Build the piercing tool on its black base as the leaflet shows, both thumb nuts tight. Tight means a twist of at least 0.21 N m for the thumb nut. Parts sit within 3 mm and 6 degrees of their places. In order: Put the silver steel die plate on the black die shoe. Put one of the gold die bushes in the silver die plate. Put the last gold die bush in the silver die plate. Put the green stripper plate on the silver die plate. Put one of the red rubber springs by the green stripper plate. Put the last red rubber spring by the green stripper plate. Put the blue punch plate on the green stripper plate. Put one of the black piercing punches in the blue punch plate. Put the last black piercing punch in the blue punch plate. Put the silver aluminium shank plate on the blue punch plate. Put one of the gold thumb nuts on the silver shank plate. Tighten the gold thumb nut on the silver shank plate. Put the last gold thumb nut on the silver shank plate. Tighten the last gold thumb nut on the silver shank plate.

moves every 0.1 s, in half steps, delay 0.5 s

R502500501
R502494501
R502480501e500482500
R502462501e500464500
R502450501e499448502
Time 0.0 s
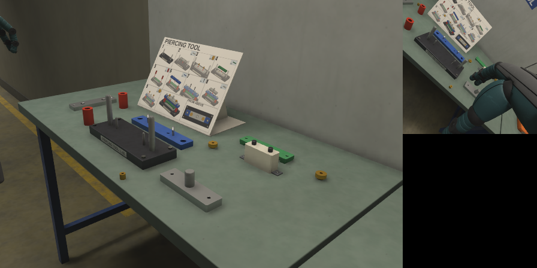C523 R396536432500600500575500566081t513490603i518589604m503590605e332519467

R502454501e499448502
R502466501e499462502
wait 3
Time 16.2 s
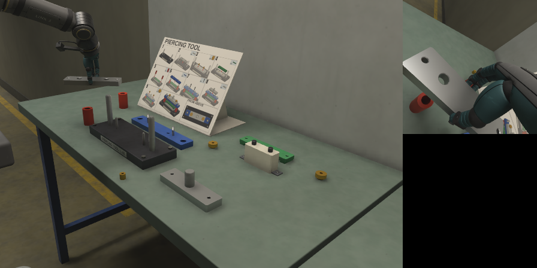C523 R410581552499600501497499600046t513509605i520568605m506568605e352513483

R584456409498538499500e532520475
R577506416498538499500e531522472
R563564431498538499500e525518475
R546604451500536500500
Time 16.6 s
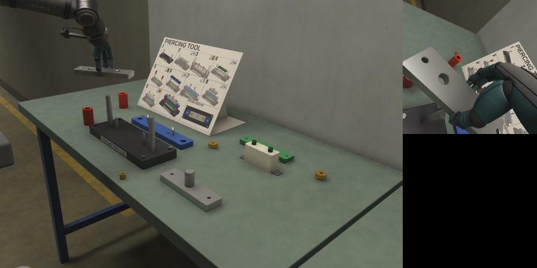C523 R425570537499600500517500599046t513509605i520568605m506568605e351513481

R527628472500536500500
R514634485500536500500
R505626491499536497500
R502610497499536497500
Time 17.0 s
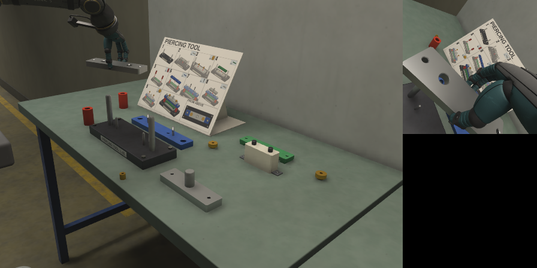C523 R439563522499600500537500593046t513509605i520568605m506568605e356516478

R498592499498534499500
R497572501498530499500
R496548502498522499500
R496524502
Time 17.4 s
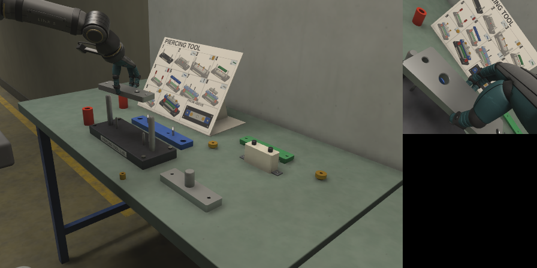C523 R445582516499600500555500583046t513509605i520568605m506568605e359519475

hold
hold
hold
hold
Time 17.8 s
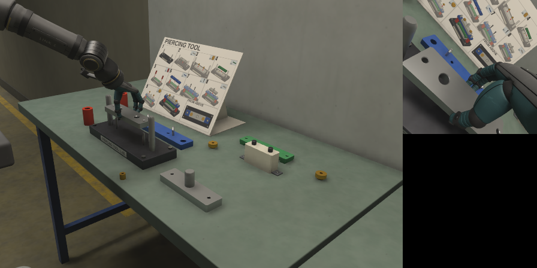C523 R446599515499600500570501571046t513509605i520568605m506568605e361520475

R502486501498498499500
R504482500498498496500
R504482500
hold
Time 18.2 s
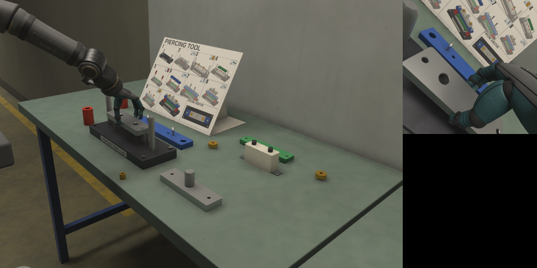C523 R445603515500600500574500567046t513509605i520568605m506568605e362520476

hold
hold
hold
hold
hold
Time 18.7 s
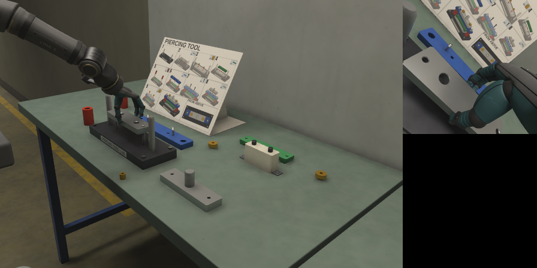C523 R446602515501600499573500568046t513509605i520568605m506568605e361520476

R497492501
hold
hold
hold
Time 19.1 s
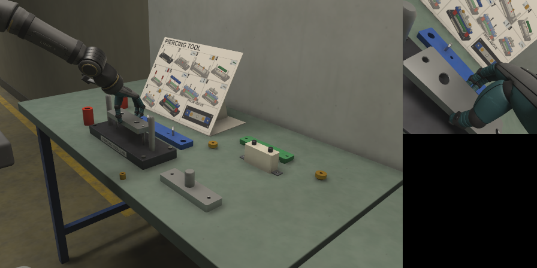C523 R446602515501600499573500568046t513509605i520568605m506568605e361520476

R500496500
R500500500498500499500
R500506500
R500510500
R499514502
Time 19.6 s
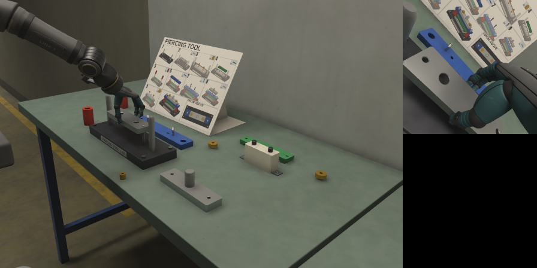C523 R446602515501600499573500568046t513509605i520568605m506568605e361519476

R499518502
R499522502
R497526501
R497526501
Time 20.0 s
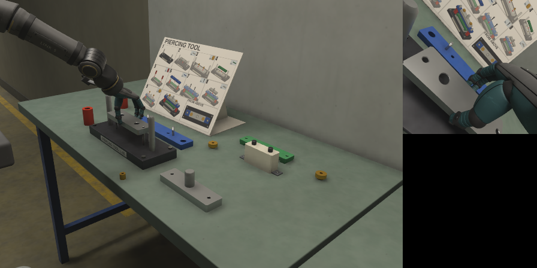C523 R446603515502600498573500568046t513509605i520568605m506568605e361520476

R498524499
R500518500
R500512500
R499504502
